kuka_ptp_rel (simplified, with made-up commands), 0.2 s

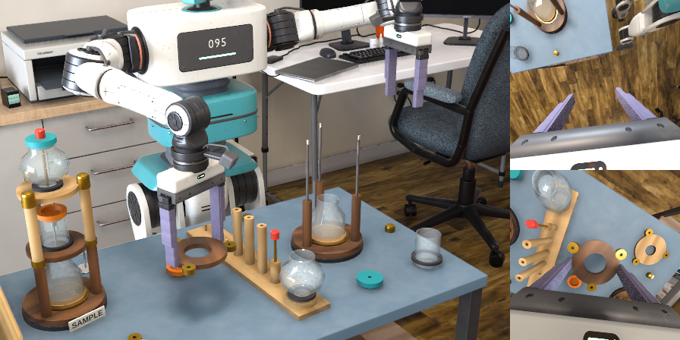R joints 99 30 -109 54 -75 84 2, 610 -287 128, 0 0 -100, 34 -94 0, 109. L joints 111 72 -89 105 -78 108 -58, 400 380 259, 0 0 -100, -100 6 0, 100. Torso joints 393. Base. Camera 1709 -757 779, -81 44 -39, 49 87 -2

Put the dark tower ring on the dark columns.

R: PTP_REL {A1 3.90, A2 -1.03, A3 1.14, A4 2.06, A5 0.88, A6 3.55, A7 5.67}
R: GRIP(101.1)
L: PTP_REL {A1 0.02, A2 -0.01, A3 0.01, A4 0.04, A5 0.02, A6 0.02, A7 0.05}
